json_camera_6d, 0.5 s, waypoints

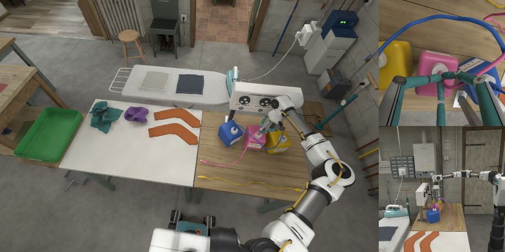R 441 32 1100, -17 52 84, -88 -46 11, 4, tips 0 -7 198, 9 1 199, -8 2 200. Base. Camera 1145, -1 -53 -85
{"arm": {"position": [0.441, 0.032, 1.100], "rotation": [-0.448, 0.718, -0.533, -0.878, -0.464, 0.113], "gripper": 0.004, "thumb": [0.000, -0.007, 0.198], "index": [0.009, 0.001, 0.199], "middle": [-0.008, 0.002, 0.200]}, "base": [0.000, 0.000, 0.000]}

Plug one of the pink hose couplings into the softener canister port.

{"arm": {"position": [0.441, 0.031, 1.098], "rotation": [-0.448, 0.719, -0.532, -0.878, -0.465, 0.112], "gripper": 0.021, "thumb": [0.000, -0.018, 0.200], "index": [0.016, 0.009, 0.199], "middle": [-0.016, 0.009, 0.200]}, "base": [0.000, 0.000, 0.000]}
